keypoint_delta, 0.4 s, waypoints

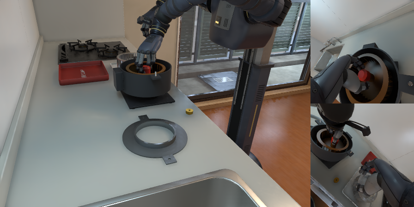R -8 249 1163, 0 100 0, -85 0 -52, 33, tips 15 23 124, 24 70 125, 7 71 126, -10 40 66, -22 39 60. L -33 330 918, 0 100 0, 54 0 84, 42, tips 16 -18 124, 24 -75 125, 6 -76 125, -10 -42 60, -22 -40 55. Base. Camera 454, 1 47 88, 100 -2 0

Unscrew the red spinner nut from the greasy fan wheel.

R500500500503500502496500497t500500500i500500500m500500500r500500499l501501499 L501500500531501455466500544t499500500i499500500m500500500r500501505l501500503 B500500500
